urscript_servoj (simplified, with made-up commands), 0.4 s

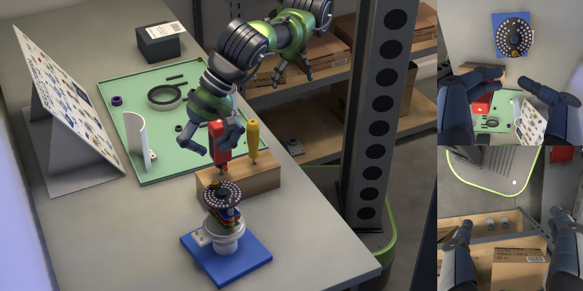R joints 20 -11 38 -22 -58 -30, 116 -245 656, 6 15 -99, 91 40 12, 126, tips 0 -75 146, 12 74 147, -12 74 147. L joints 63 16 96 23 -78 144, 360 681 1103, 1 3 -100, 90 43 2, 22, tips 0 20 130, 12 -19 131, -12 -19 130. Torso joints 839. Base. Camera 298 1639 1902, 4 -77 -63, -100 -1 -4
right: servoj([0.3493, -0.1836, 0.6586, -0.3815, -1.0131, -0.5219])
right: rq_move(0)
right: set_thumb([0.000, -0.075, 0.146])
right: set_index([0.012, 0.074, 0.147])
right: set_middle([-0.012, 0.074, 0.147])
left: servoj([1.1016, 0.2799, 1.6790, 0.4050, -1.3574, 2.5148])
left: rq_move(210)
left: set_thumb([0.000, 0.020, 0.130])
left: set_index([0.012, -0.019, 0.131])
left: set_middle([-0.012, -0.019, 0.130])
set_torso([0.839])
set_base([0.000, 0.000, 0.0000])

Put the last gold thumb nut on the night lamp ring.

right: servoj([0.3485, -0.1840, 0.6595, -0.3808, -1.0136, -0.5217])
left: servoj([1.0264, 0.1628, 1.9752, 0.5471, -1.6440, 2.3751])
left: rq_move(208)
left: set_thumb([0.000, 0.021, 0.130])
left: set_index([0.012, -0.020, 0.131])
left: set_middle([-0.012, -0.020, 0.130])
set_base([0.000, 0.000, -0.0002])
